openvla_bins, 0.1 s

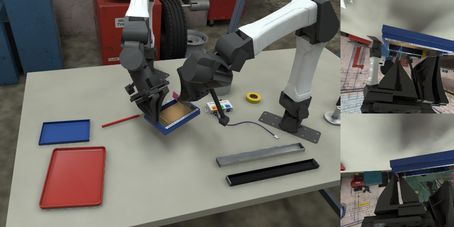R -46 19 887, 43 90 8, 74 -40 55, 7. L 39 -45 912, -57 5 82, -73 43 -53, 0. Camera 664, 5 -78 -62

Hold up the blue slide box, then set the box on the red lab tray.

128 128 128 128 128 128 0 128 129 129 129 128 129 0
